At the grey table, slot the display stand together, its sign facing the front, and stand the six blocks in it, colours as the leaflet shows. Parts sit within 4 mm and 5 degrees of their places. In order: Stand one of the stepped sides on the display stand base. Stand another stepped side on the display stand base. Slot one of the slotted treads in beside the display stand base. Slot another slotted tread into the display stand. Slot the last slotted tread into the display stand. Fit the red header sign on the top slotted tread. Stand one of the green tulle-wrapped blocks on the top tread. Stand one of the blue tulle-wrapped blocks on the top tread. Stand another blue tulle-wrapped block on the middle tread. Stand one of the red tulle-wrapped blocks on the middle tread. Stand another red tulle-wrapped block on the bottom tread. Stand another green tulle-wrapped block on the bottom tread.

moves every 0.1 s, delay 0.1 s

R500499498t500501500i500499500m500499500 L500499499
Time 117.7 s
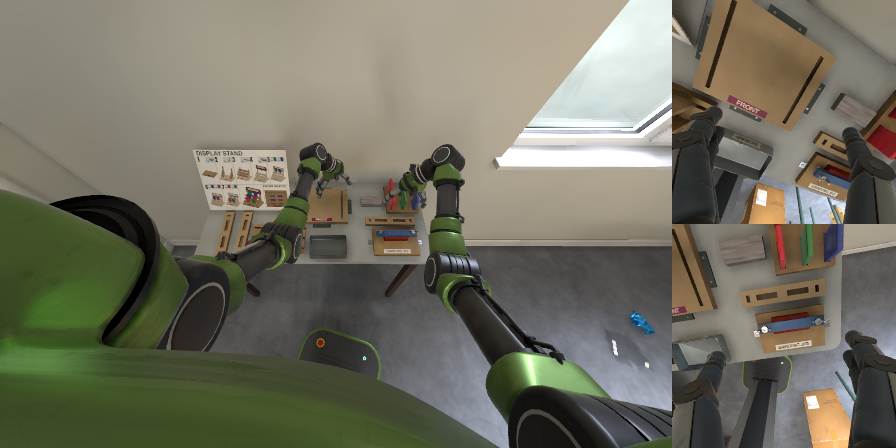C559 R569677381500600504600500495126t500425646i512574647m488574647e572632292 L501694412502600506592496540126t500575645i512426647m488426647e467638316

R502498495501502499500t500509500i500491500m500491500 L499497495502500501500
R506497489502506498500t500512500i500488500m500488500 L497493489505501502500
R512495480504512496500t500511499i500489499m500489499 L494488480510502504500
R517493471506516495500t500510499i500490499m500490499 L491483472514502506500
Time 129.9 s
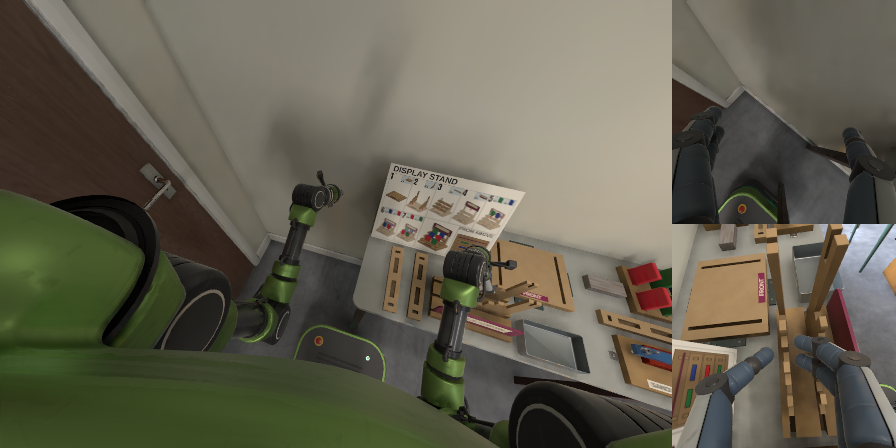C559 R619669303563576480469501405022t500480645i512519647m488519647e559658218 L491676386482582554595500531126t500575645i512426647m488426647e459658272

R506506497
R512514495
R517520493
R518522493
R516519493500500500500
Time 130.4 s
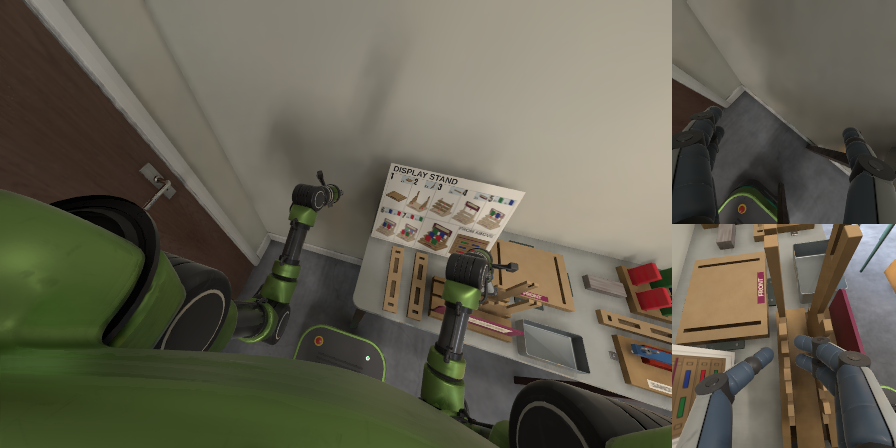C559 R622672302562576480469501405022t500480645i512519647m488519647e558658217 L491677386482582554595500531126t500575645i512426647m488426647e459658272

R512516494
R507509496
hold
hold
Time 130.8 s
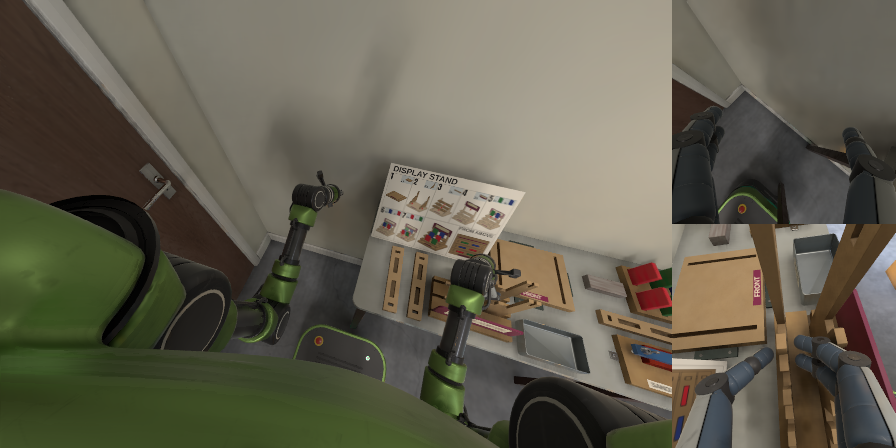C559 R627678300562576480469500405022t500480645i512519647m488519647e557657216 L491677386482582554595500531126t500575645i512426647m488426647e459658272

R500500499
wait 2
Rt500505500i500495500m500495500
hold
Rt500505500i500494500m500494500
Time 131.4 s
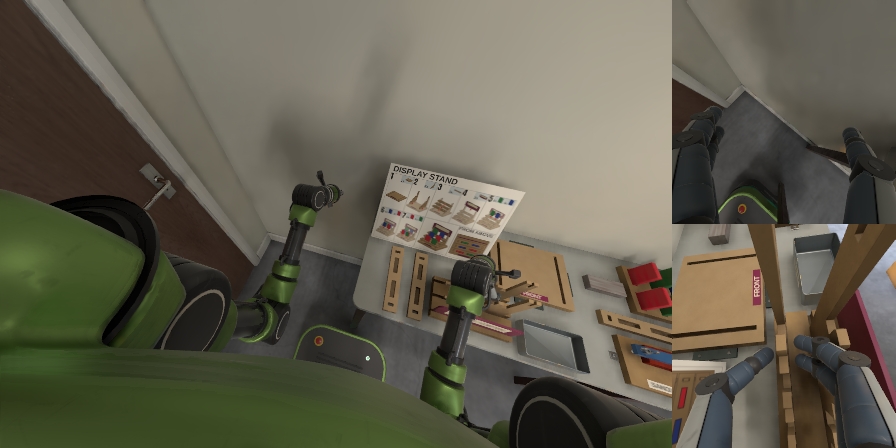C559 R627678300562576480469500405020t500481645i512518647m488518647e556657216 L491677386482582554595500531126t500575645i512426647m488426647e459658272

Rt500505500i500494500m500494500
Rt500505500i500494500m500494500
Rt500505500i500494500m500494500
Rt500501500i500499500m500499500
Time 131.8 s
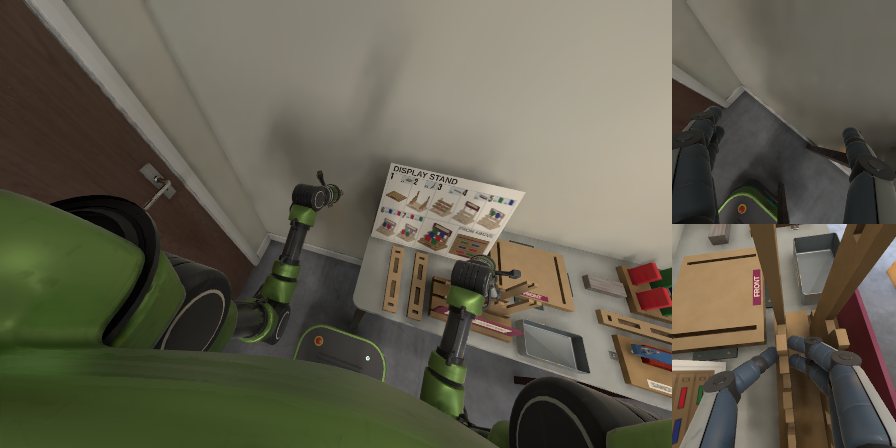C559 R627678300562576480469500405007t500487646i512512647m488512647e556657216 L491677386482582554595500531126t500575645i512426647m488426647e459658272

Rt500506497i500495497m500495497
Rt500512494i500491495m500491495
Rt500516492i500487494m500487494
R500493499
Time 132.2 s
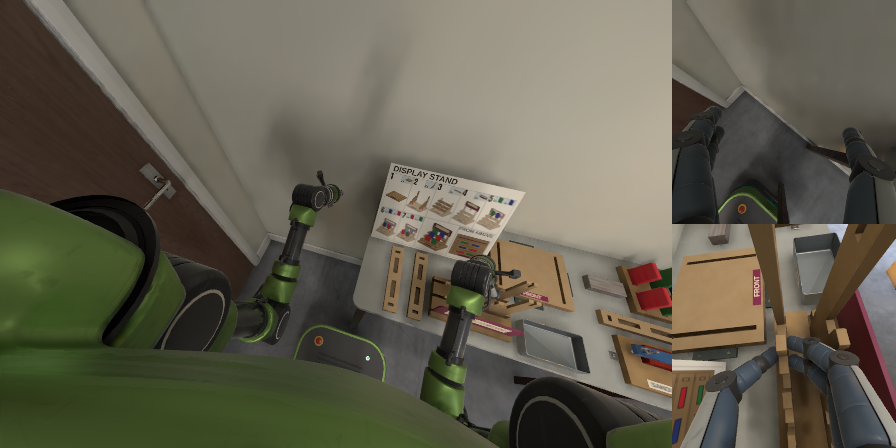C559 R627678300562576480469500405004t500489645i512510646m488510647e556657216 L491677386482582554595500531126t500575645i512426647m488426647e459658272

R500483499
R504471501500497500500
R511462502500493500500
R521455504500487500500
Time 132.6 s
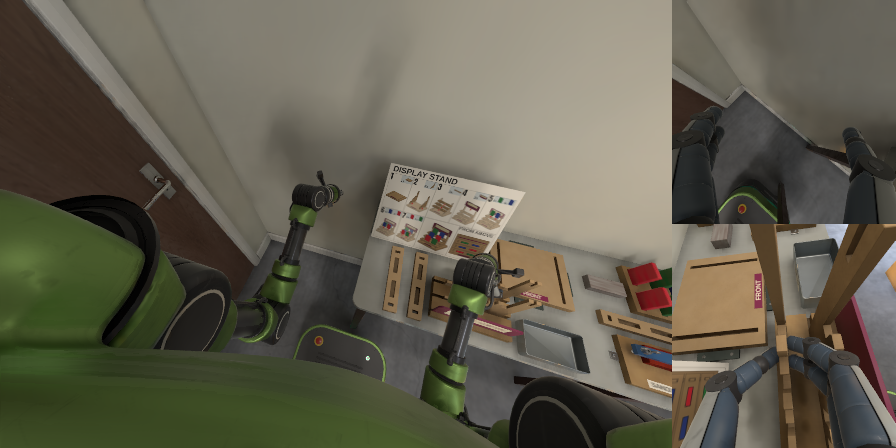C559 R627674300562576481470500405003t500489645i512510646m488510646e557657217 L491676386482582554595500531126t500575645i512426647m488426647e459658272

R530450506500482500500
R537448507500478500500
R540450508500477499500
R541456508500476499500
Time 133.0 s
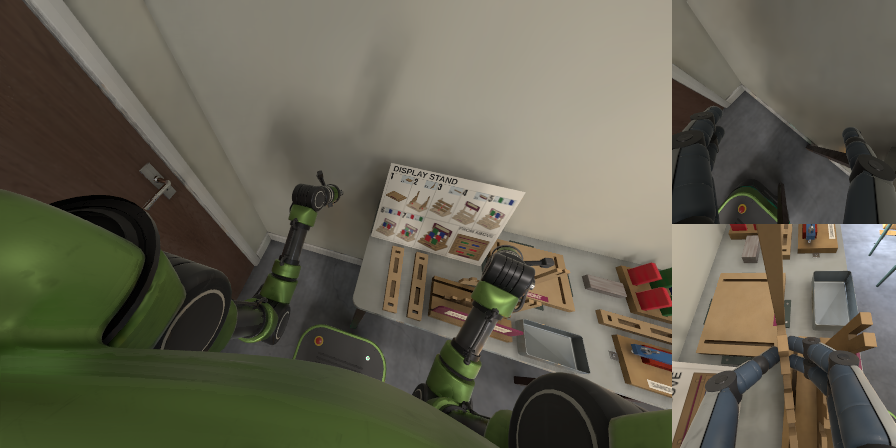C559 R636659302564576492487500401003t500489645i512510646m488510646e559658224 L491677386482582554595500531126t500575645i512426647m488426647e459658272

R541465508500476499500
R541475507500476500500
R541484507500476500500
R541491508501476500500
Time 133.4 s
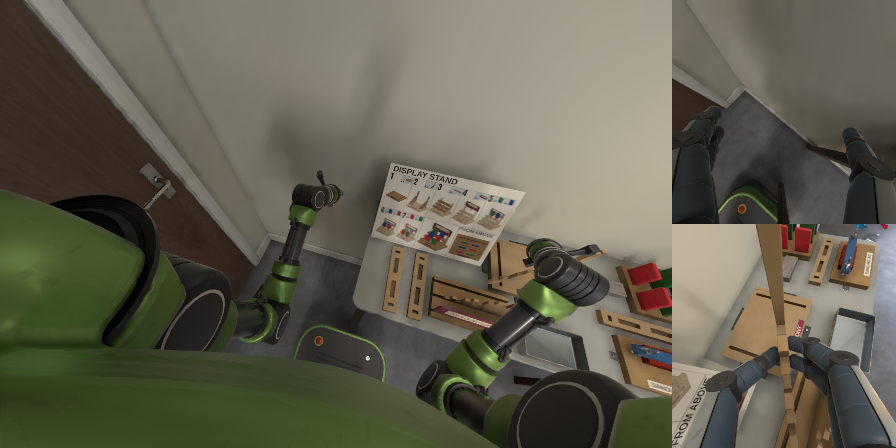C559 R650647306565576509515500401003t500489645i512510646m488510646e568658235 L491677386482582554595500531126t500575645i512426647m488426647e459658272

R541495508501476500500
R541498508501476500500
R541498508501476499500
R541499508500476499500 L499500500
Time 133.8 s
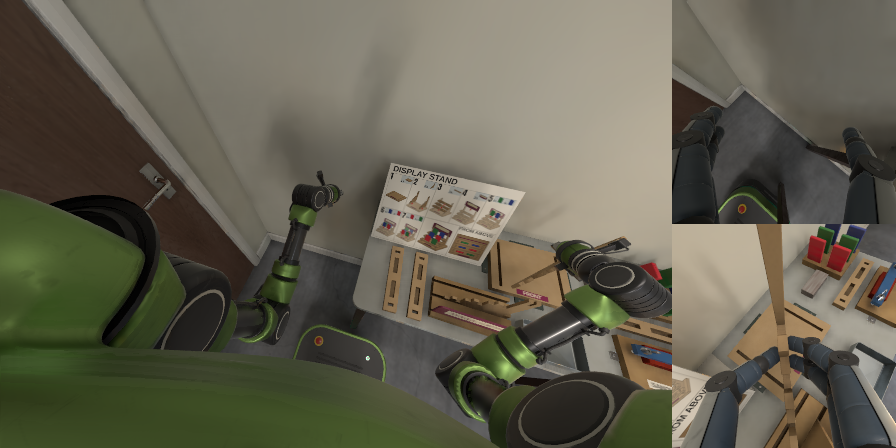C559 R663645309559576527541500409003t500489645i512510646m488510646e580656241 L491676386482582554595500531126t500575645i512426647m488426647e459658272

R541499508500476500500
R541502507500476500500
R541506508500476500500
R541514508500476500500
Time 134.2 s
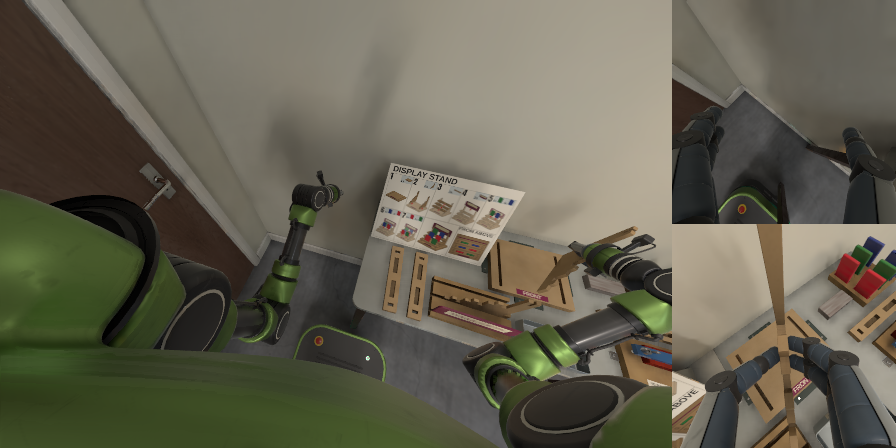C559 R677646313550576542565500424003t500489645i512510646m488510646e595650245 L491677386482582554595500531126t500575645i512426647m488426647e459658272

R541521508500476500500
R541530508500476500500
R541537508501476500500
R538541509500477500500
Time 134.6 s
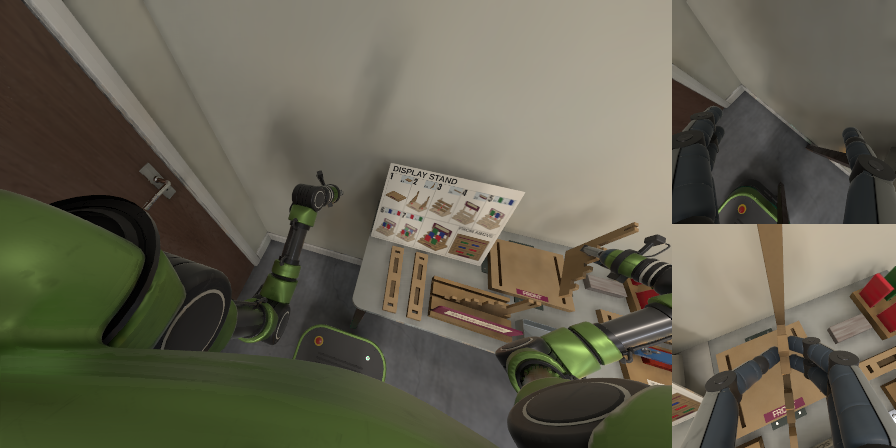C559 R691652316536576554583500445003t500489645i512510646m488510646e611642247 L491677386482582554595500531126t500575645i512426647m488426647e459658272

R535542508500479500500
R526537506500484500500
R514529502500490500500
R505519500
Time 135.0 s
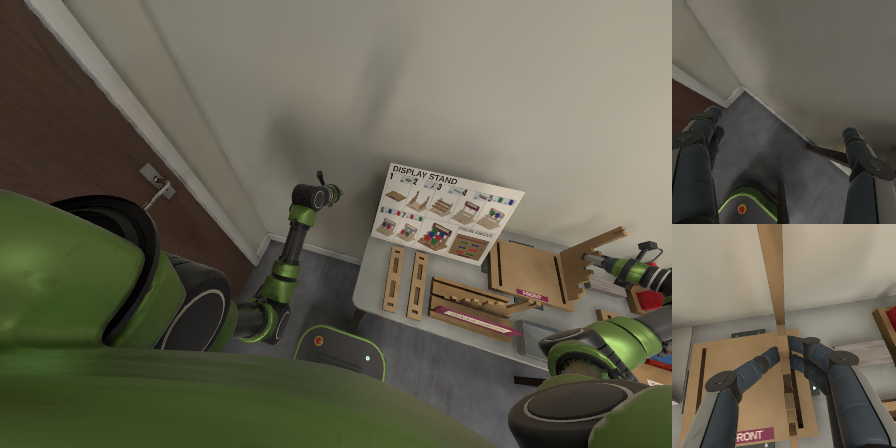C559 R703666320521575562594501467003t500489645i512510646m488510646e626628251 L490677386482582554595500531126t500575645i512426647m488426647e458658272

R500509499
hold
hold
hold
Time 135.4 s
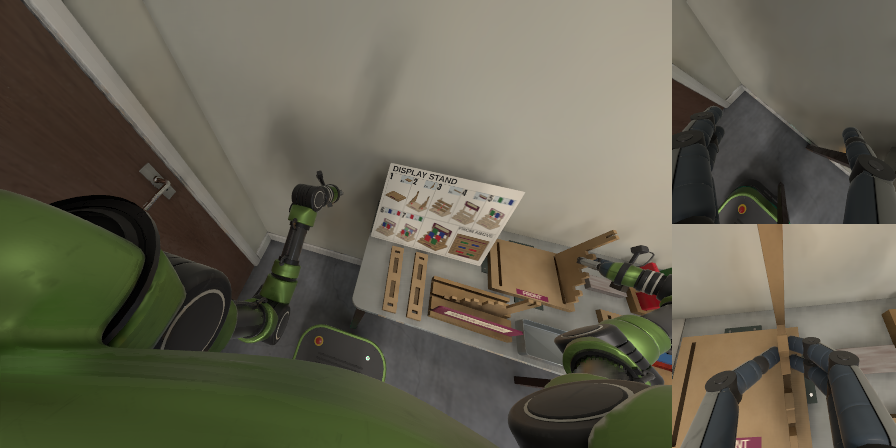C559 R705672320519575563596501471003t500489645i512510646m488510646e629625252 L490677386482582554595500531126t500575645i512426647m488426647e459658272

hold
hold
R498498500 L499499499
R498497500
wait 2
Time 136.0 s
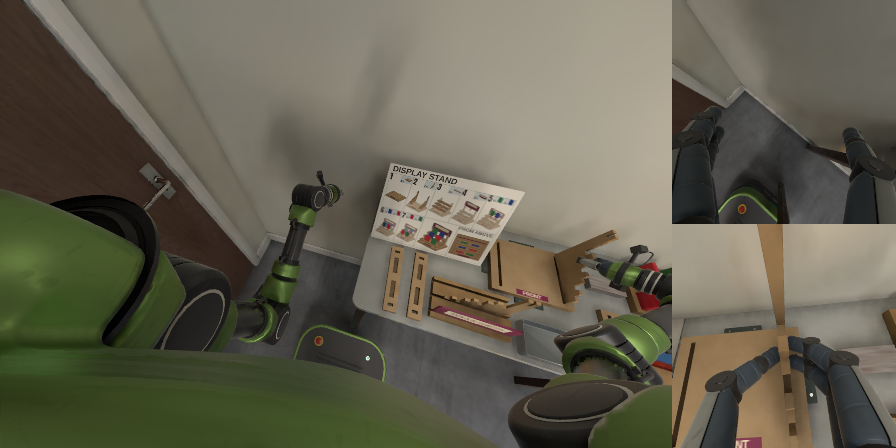C559 R705672320519576563596501471003t500489645i512510646m488510646e629625252 L490677386482582554595500531126t500575645i512426647m488426647e459658272

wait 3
R498498499
hold
hold
R498500500500501498500
R498501500499502497500
R497503500498503497500
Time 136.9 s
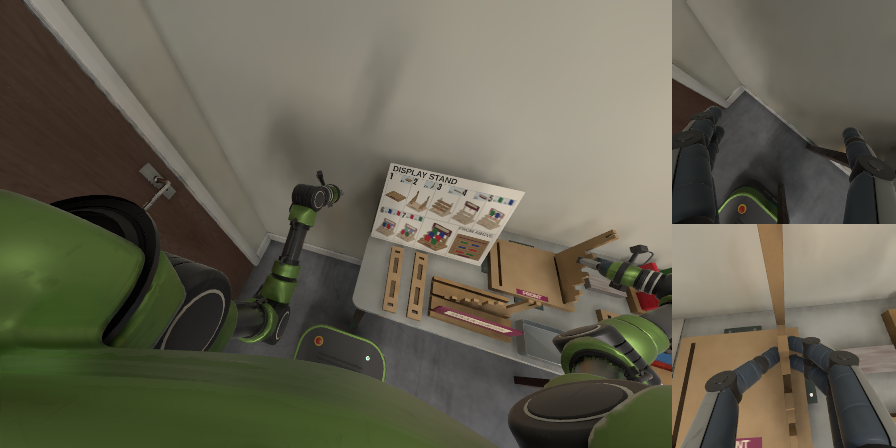C559 R704672320520575563595500470003t500489645i512510646m488510646e629625252 L490677386482582554595500531126t500575645i512426647m488426647e459658272

R497504500499503497500t500513494m500487494
R497505500499502498500
R498505499
R499505499
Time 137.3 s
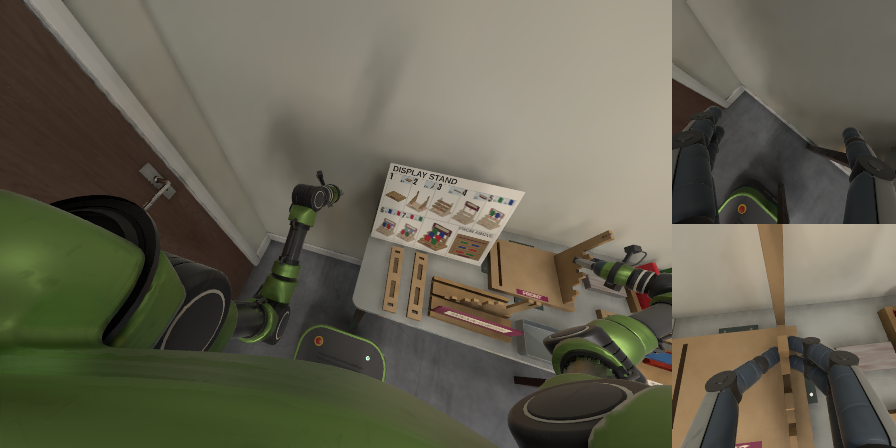C559 R704673321524576561595496468003t500489645i512510646m488510646e626628252 L490677386482582554595500531126t500575645i512426647m488426647e459658272

R499504499
hold
hold
hold
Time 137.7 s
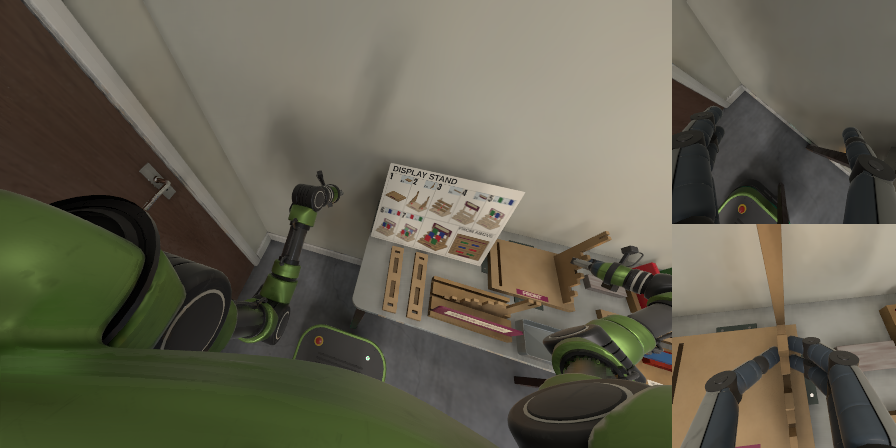C559 R704675321524576561594496468003t500489645i512510646m488510646e626628252 L490677386482582554595500531126t500575645i512426647m488426647e459658272

R498503499
R498508498
R498510498
R498509498
R499504499
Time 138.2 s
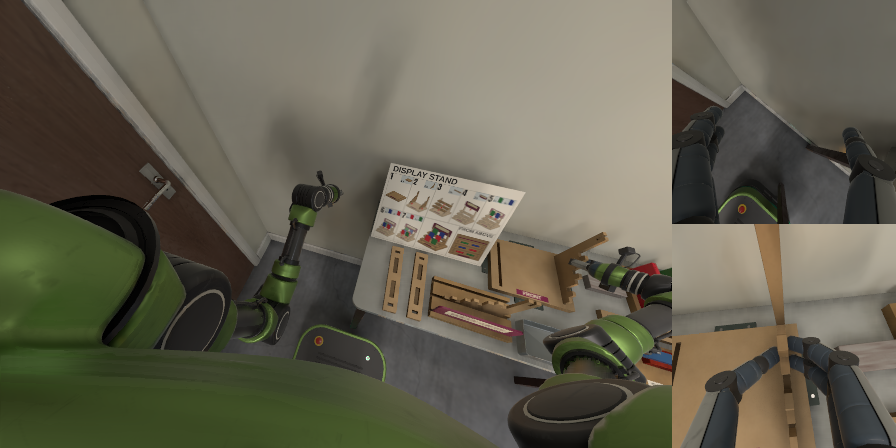C559 R704677320524576560595496468003t500489645i512510646m488510646e626628252 L491677385482582554595500531126t500575645i512426647m488426647e459658271

hold
hold
hold
hold
Rt500510496i500490496m500490496
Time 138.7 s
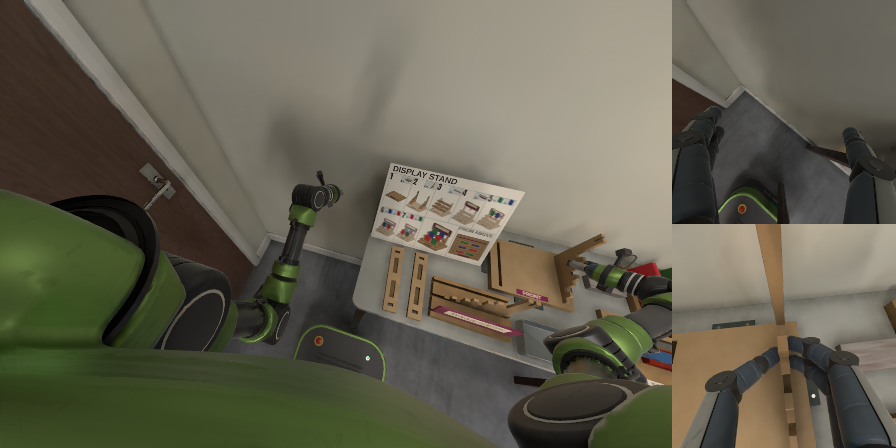C559 R704679320524576561594496467005t500488645i512510647m488511647e626628252 L491677386482582554595500531126t500575645i512426647m488426647e459658272

Rt500503499i500497499m500497499
Rt500499500i500501500m500501500
Rt500498500i500502500m500502500
Rt500497500i500503500m500503500
Rt500496500i500504500m500504500
Rt500493500i500507500m500506500
Rt500495500
Rm500504500
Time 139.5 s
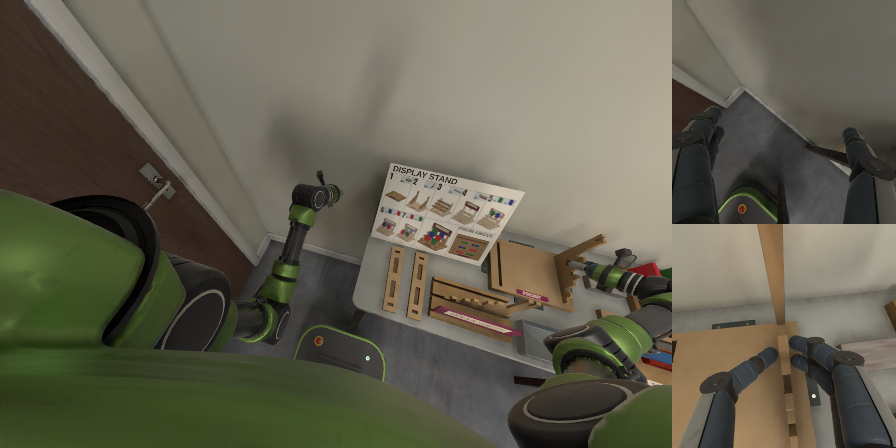C559 R704679320524576561595496468015t500483645i512515647m488515647e626628252 L490677386482582554595500531126t500575645i512426647m488426647e459658272

hold
R498497498
R496490493
R493481486
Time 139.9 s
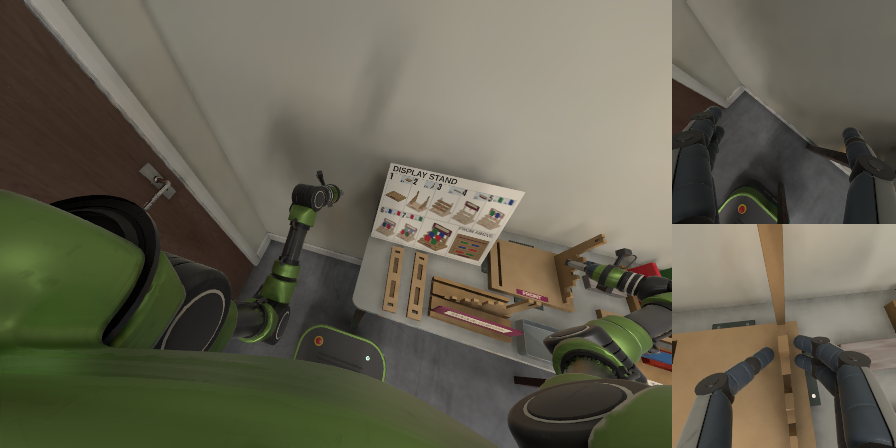C559 R704679320524576561595496468021t500480645i512519647m488519647e626628252 L490677386482582554595500531126t500575645i512426647m488426647e459658272

R487471480499502499500
R480463477498505499500
R471459480495511498500
R463456484492516498500
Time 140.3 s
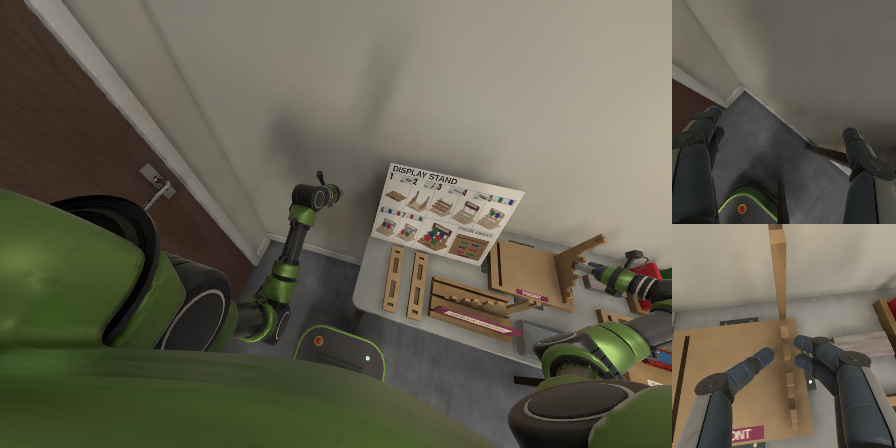C559 R701671315526576559594495466021t500480645i512519647m488519647e621634249 L490677386482582554595500531126t500575645i512426647m488426647e458658272

R457455489491519497500
R454454490490521497500
R453456491490522497500
R453459490491523498500
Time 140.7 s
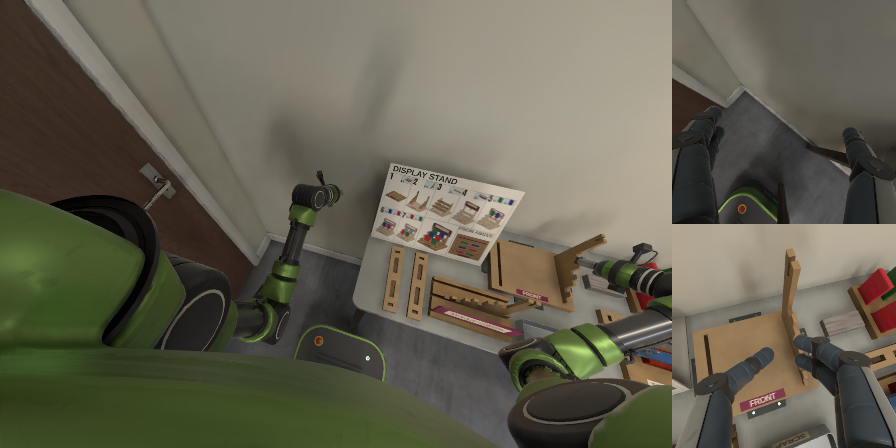C559 R689657310539580545585488449021t500480645i512519647m488519647e608644247 L491677386482582554595500531126t500575645i512426647m488426647e459658272

R453465490493523498500
R452472489495523497500
R451481489497524497500
R450489489498524496500
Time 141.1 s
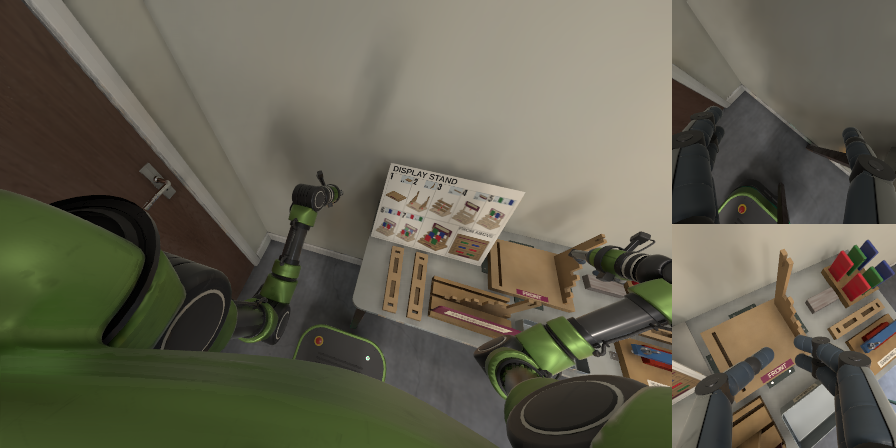C559 R674645306551582526568480430021t500480645i512519647m488519647e598649248 L491677386482582554595500531126t500575645i512426647m488426647e459658272

R450495489500524496500
R450498488501524496500
R451499488501524496500
R451499488501524496500
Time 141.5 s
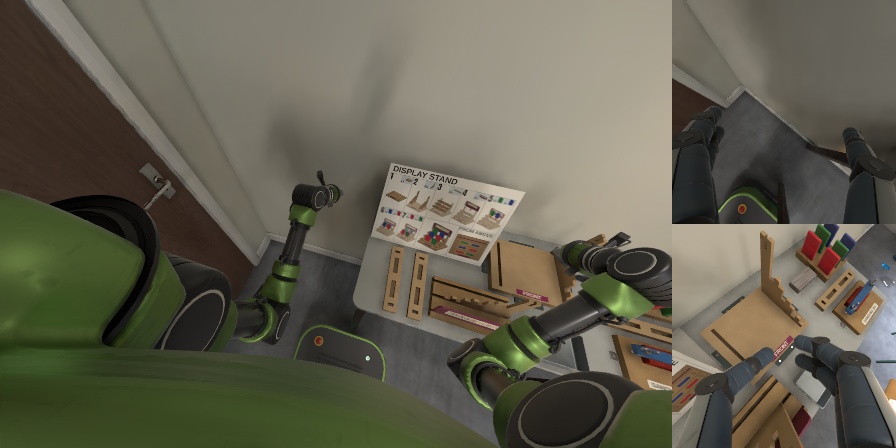C559 R658642302559580509545477414021t500480645i512519647m488519647e584654245 L491677386482582554595500531126t500575645i512426647m488426647e459658272

R451499489501524496500
R451500489501524496500
R452500489501524496500
R452500488501524496500
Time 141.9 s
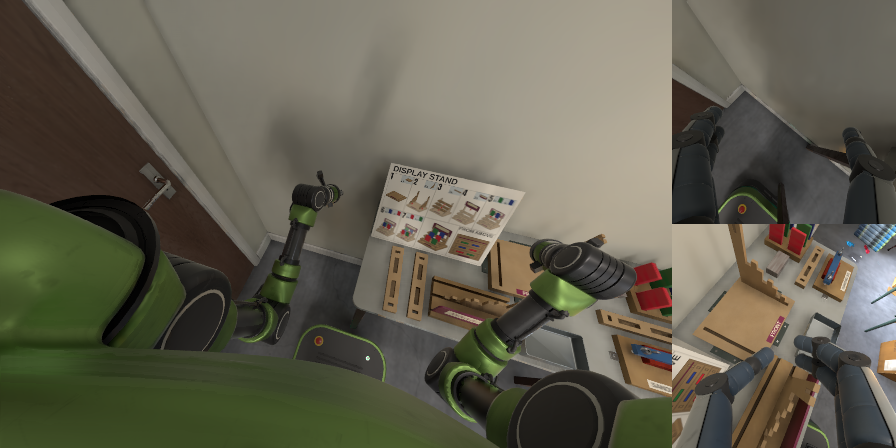C559 R642642298563577493519476405021t500480645i512519647m488519647e571657240 L491677386482582554595500531126t500575645i512426647m488426647e459658272

R452499488501524496500
R452500488501524496500
R455505489503523497500
R460513490505521498500
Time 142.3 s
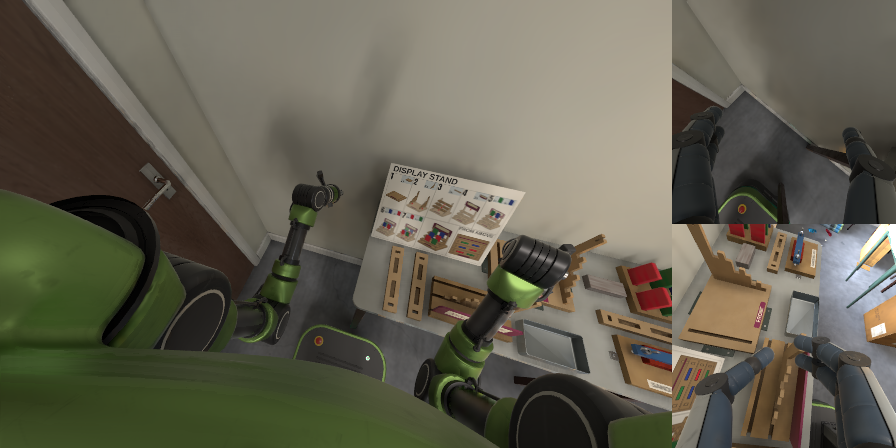C559 R626642294562575477491477403021t500480645i512519647m488519647e564658235 L491677386482582554595500531126t500575645i512426647m488426647e459658272

R470528491509516500500
R480543493513511502500
R490553494516506503500
R497554495516502503500
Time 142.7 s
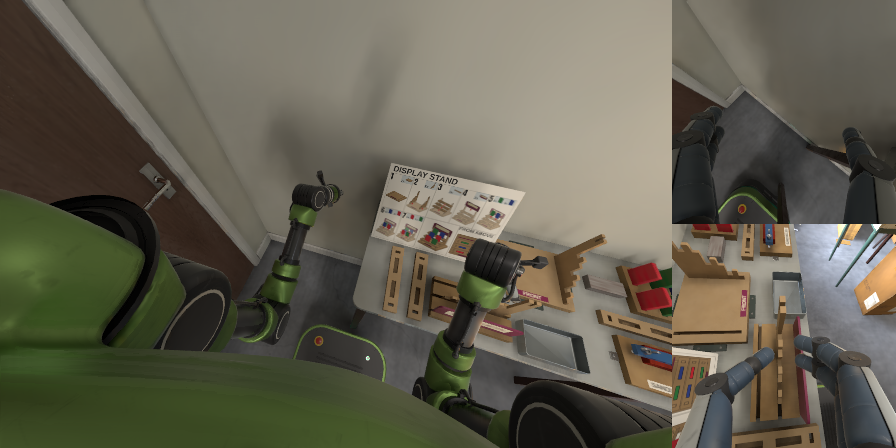C559 R615650291558576471471486405021t500480645i512519647m488519647e560658225 L491677386482582554595500531126t500575645i512426647m488426647e459658272

R502543496512500502500
R504529497
R504516498
R503508498502500500500
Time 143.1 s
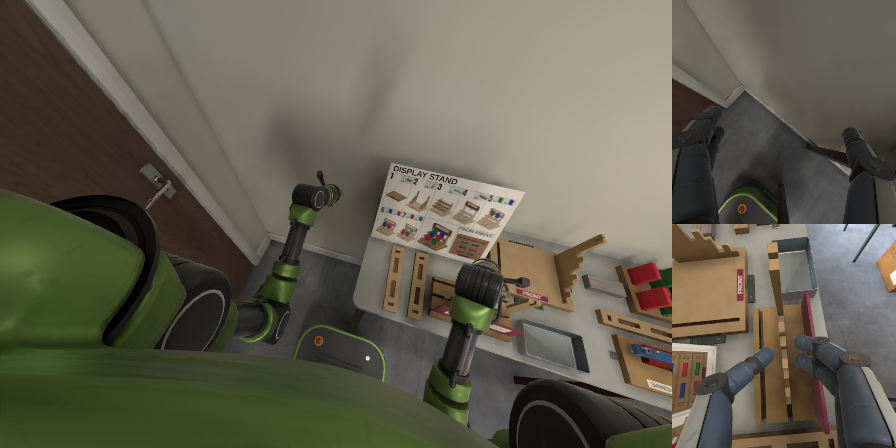C559 R615665290555581481469499405021t500480645i512519647m488519647e555656210 L491676386482582554595500531126t500575645i512426647m488426647e459658272

hold
hold
hold
hold
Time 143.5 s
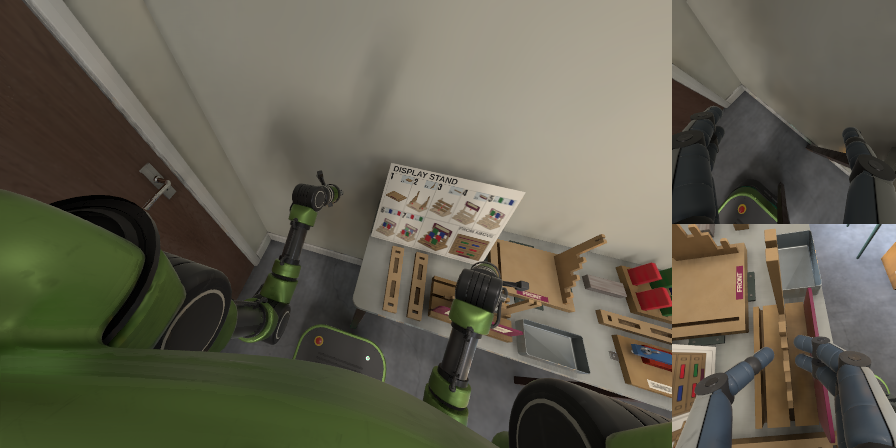C559 R616667290555582483469500405021t500480645i512519647m488519647e554656207 L491677386482582554595500531126t500575645i512426647m488426647e459658272

hold
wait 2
R500501499
hold
hold
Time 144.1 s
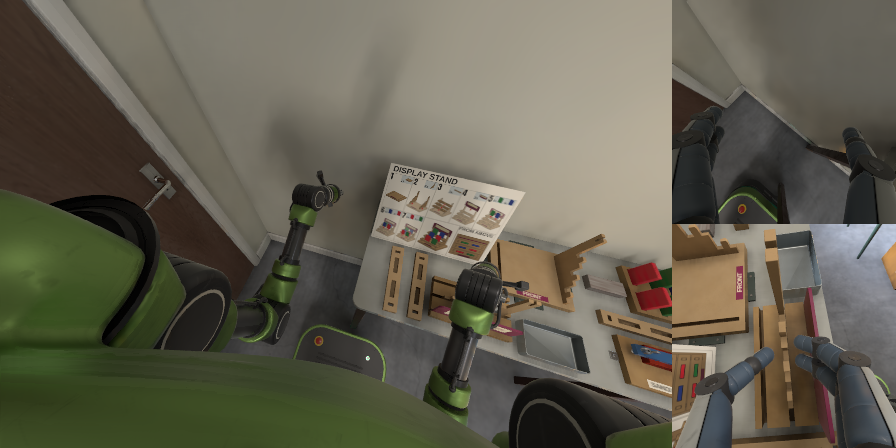C559 R616668290555582483469500405021t500480645i512519647m488519647e554656207 L491677386482582554595500531126t500575645i512426647m488426647e459658272

hold
hold
R505507497
R511515496
R515522494
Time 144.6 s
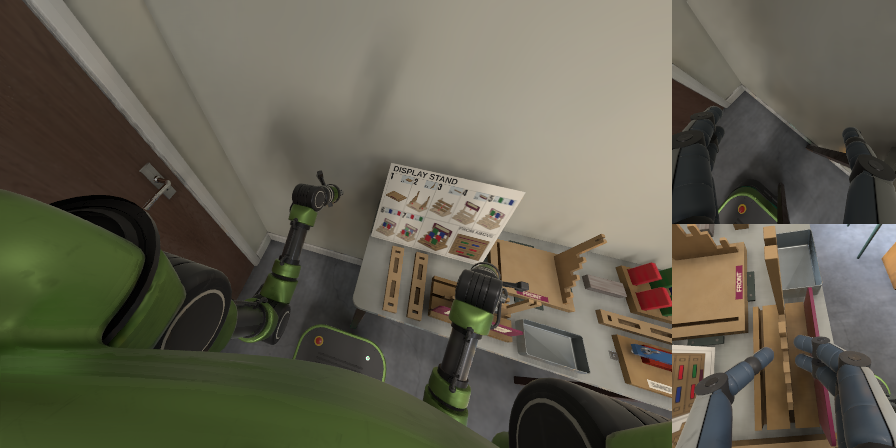C559 R617669290555582483469500405021t500480645i512519647m488519647e554655207 L491677386482582554595500531126t500575645i512426647m488426647e459658272

R516524494
R514521494
R511517495
R506510497
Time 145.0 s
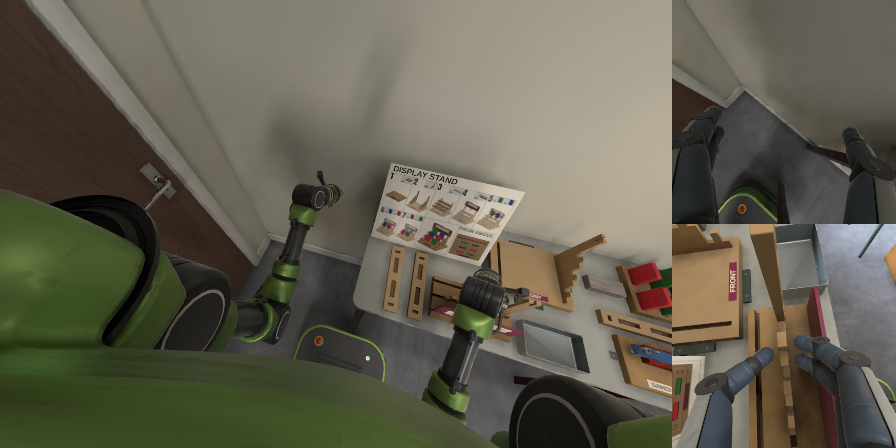C559 R622676288555582482469500405021t500480645i512519647m488519647e551655206 L491677386482582554595500531126t500575645i512426647m488426647e459658272

R503505498
hold
hold
hold
Rt500504501i500495500m500495500
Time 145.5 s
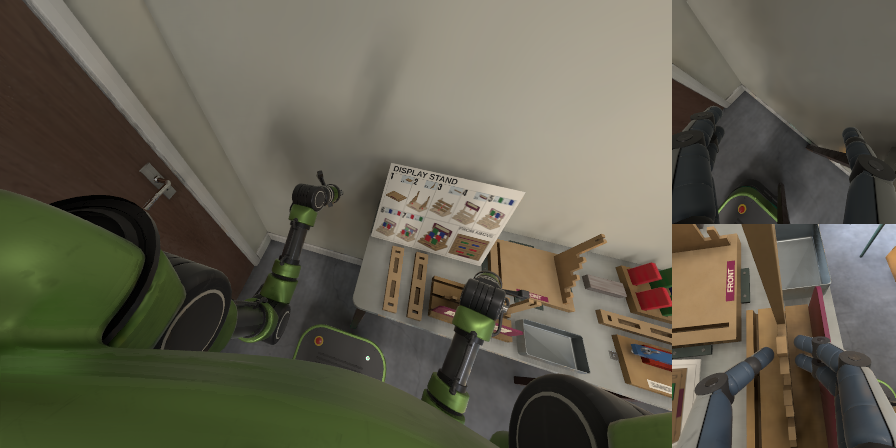C559 R623678288555582483469500405021t500480645i512519647m488519647e550655206 L491677386482582554595500531126t500575645i512426647m488426647e459658272

hold
Rt500504500i500495500m500495500
Rt500506500i500495500m500495500
Rt500506500i500495500m500495500
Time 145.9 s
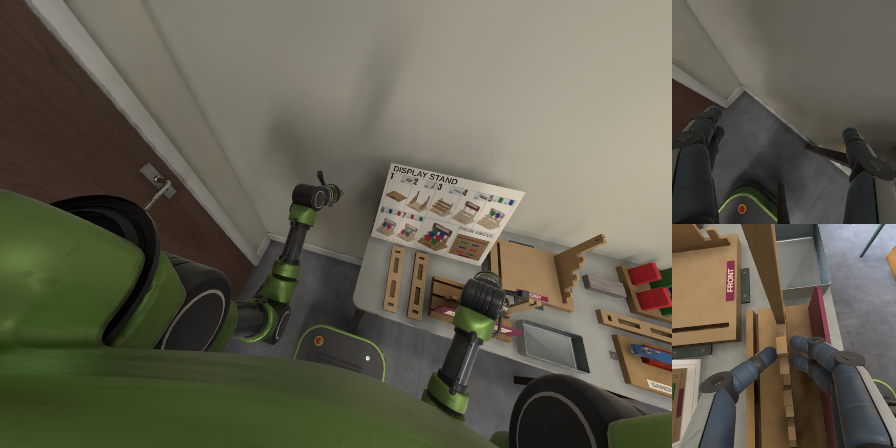C559 R623678288555582483469500405013t500484646i512514647m488514647e550655206 L491677386482582554595500531126t500575645i512426647m488426647e459658272

Rt500505500i500495500m500495500
Rt500501500i500494500m500494500
Rt500505498i500497499m500497499
Rt500511494i500493496m500493496
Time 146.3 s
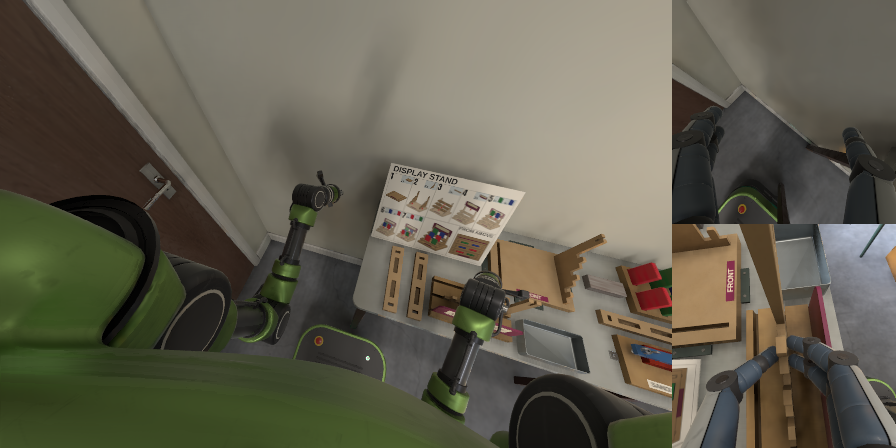C559 R623678288555582483469500405006t500487646i512510648m488510648e550655206 L491677386482582554595500531126t500575645i512426647m488426647e459658272

Rt500517491i500490494m500489494
R500494499t500517492i500488495
R500483499t500515493i500488495m500488495
R501476501500498500500
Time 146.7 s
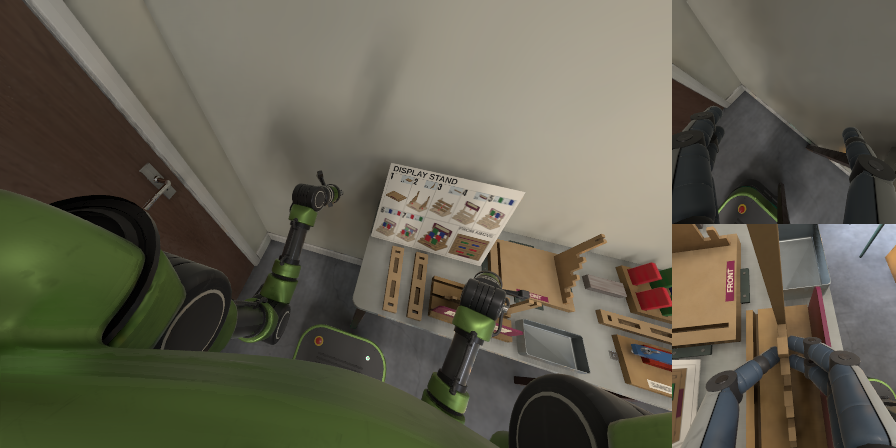C559 R623678287555582482469500405003t500490645i512511646m488511646e550655206 L491677386482582554595500531126t500575645i512426647m488426647e459658272

R503477505500494500500
R507484510500489500500
R511491515500484500500
R515495519500480500500
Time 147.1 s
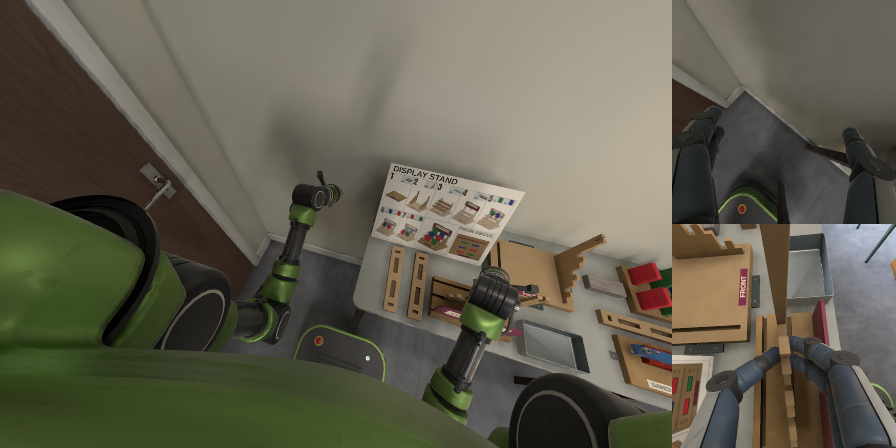C559 R625671290556582487477500403003t500490645i512511646m488511646e551655208 L491677386482582554595500531126t500575645i512426647m488426647e459658272

R517496521500477500500
R518496523501476500500
R518497523501475500500
R518497524501475500500
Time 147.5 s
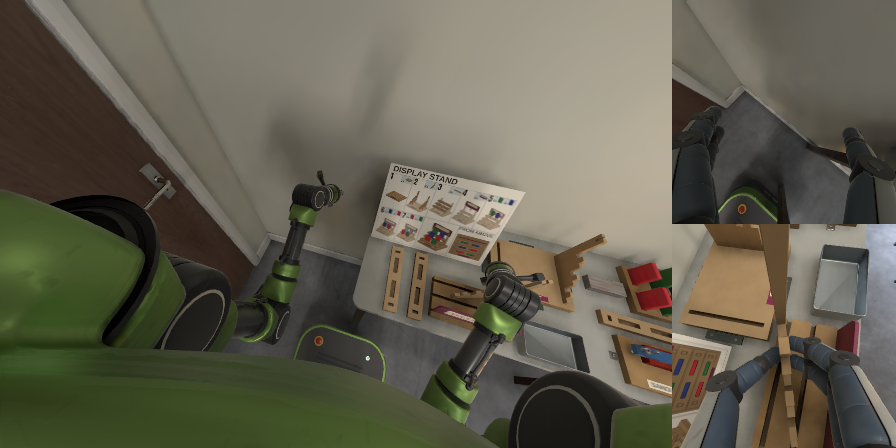C559 R630670297557582501502500400003t500490645i512511646m488511646e551657214 L491677386482582554595500531126t500575645i512426647m488426647e459658272

R518497523500475500500
R519496524500475500500
R519496523500475500500
R519497523501475500500
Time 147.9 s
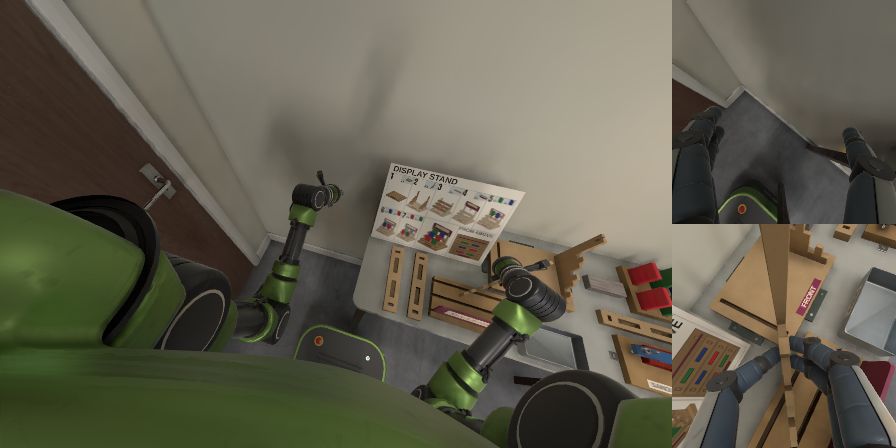C559 R636670306554582517530500405003t500490645i512511646m488511646e555658222 L491677386482582554595500531126t500575645i512426647m488426647e459658272

R519497523501475500500
R519497524500475500500
R519496524500475500500
R519496524500475500500
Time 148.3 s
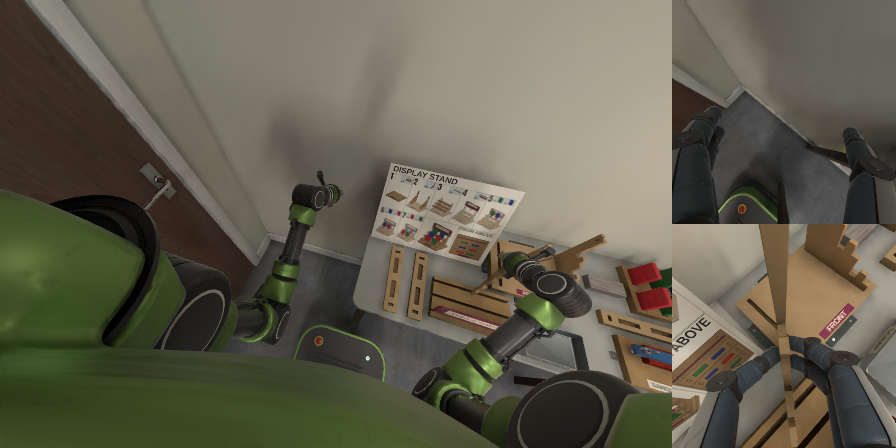C559 R642669315547582532556500417003t500490645i512511646m488511646e563658231 L491677386482582554595500531126t500575645i512426647m488426647e459658272

R519497523501475500500
R519497523500475500500
R519497524500475500500
R520496524500475500500
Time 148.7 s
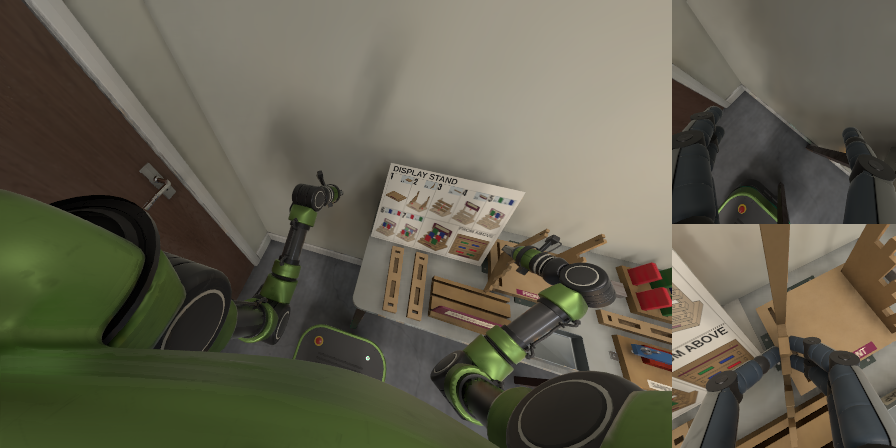C559 R648669323536582545578500437003t500490645i512511646m488511646e576657239 L491677386482582554595500531126t500575645i512426647m488426647e459658272

R519496524500475500500
R517497522500477500500
R515499519500481500500
R511504513500486500500t500514494i500487494m500487494
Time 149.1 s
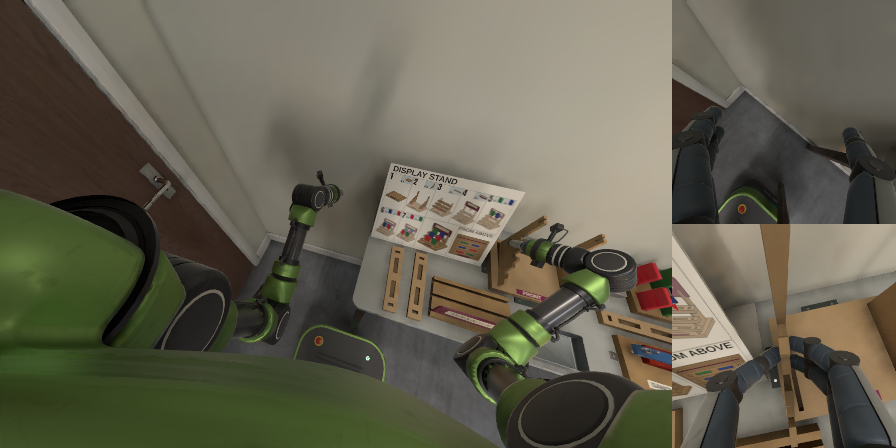C559 R654668332522582553592500461003t500490645i512511646m488511646e589652248 L491677386482582554595500531126t500575645i512426647m488426647e459658272

R506509508500491500500
R502510503
R500507501500498500500
hold
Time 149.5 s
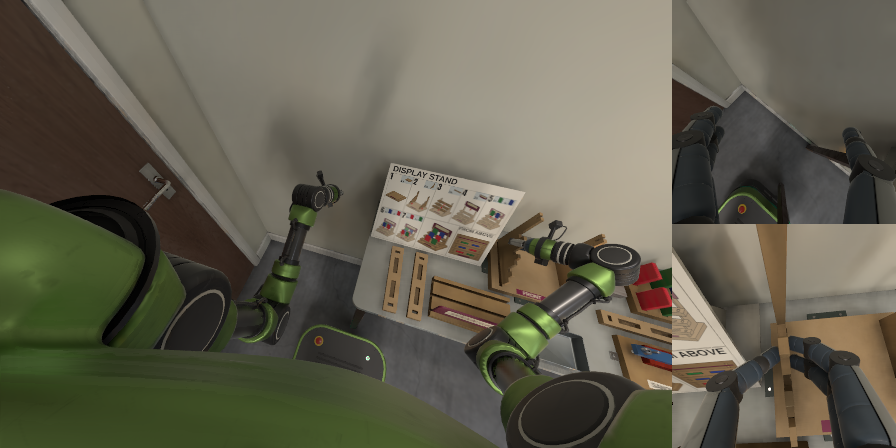C559 R656671335517582555596500471003t500490645i512510646m488510646e595649252 L491677385482582554595500531126t500575645i512426647m488426647e459658271

hold
hold
hold
hold
hold
R498498499
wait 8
R499500500500501499500
R499502500499502497500
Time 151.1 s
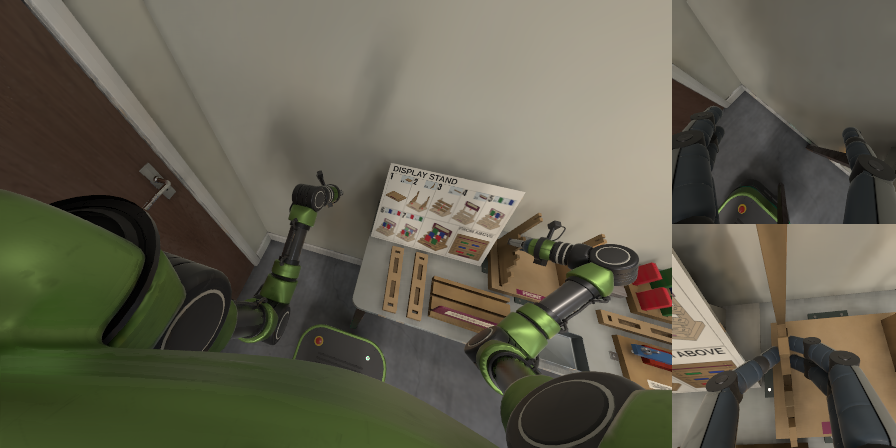C559 R656671335516582555596500471003t500490645i512510646m488510646e595649252 L491677386482582554595500531126t500575645i512426647m488426647e459658272

R499504500499503496500
R499505499
R498505499499502498500
R498505499
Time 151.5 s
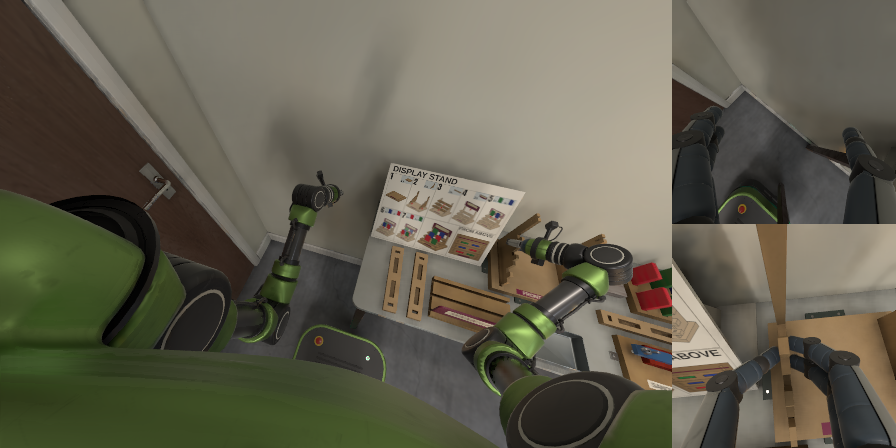C559 R657673335521582554595497469003t500490645i512510646m488510646e594649251 L491677385482582554595500531126t500575645i512426647m488426647e459658272

R499504500
R499504499
hold
hold
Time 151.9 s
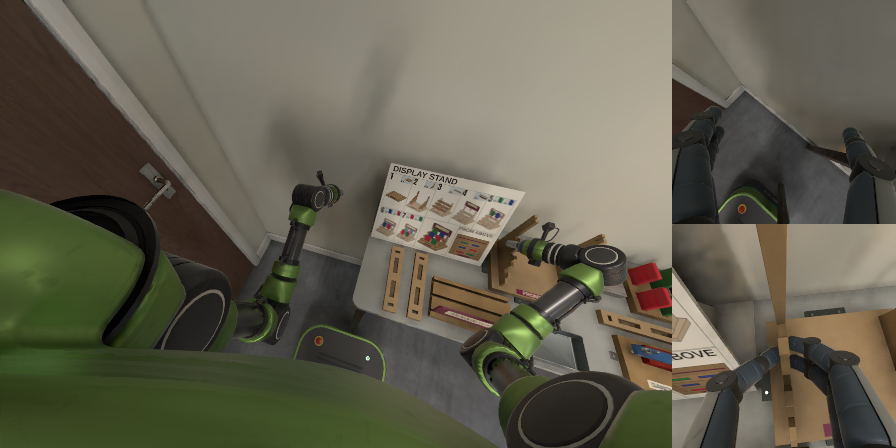C559 R657675335522582553595496468003t500490645i512510646m488510646e593650251 L491677386482582554595500531126t500575645i512426647m488426647e459658272

hold
hold
R499503500
R499507500
R499509499
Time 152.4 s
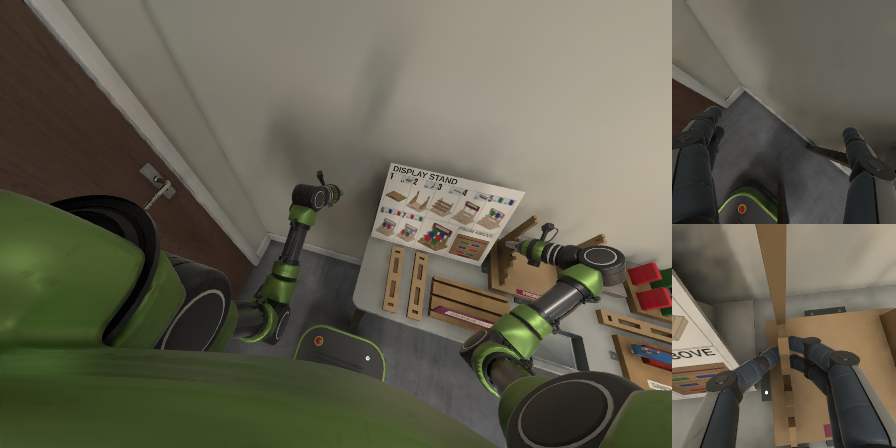C559 R657675335522582553595496468003t500490645i512510646m488510646e593650251 L491677386482582554595500531126t500575645i512426647m488426647e459658272

R499508499
hold
Rt500513495
hold
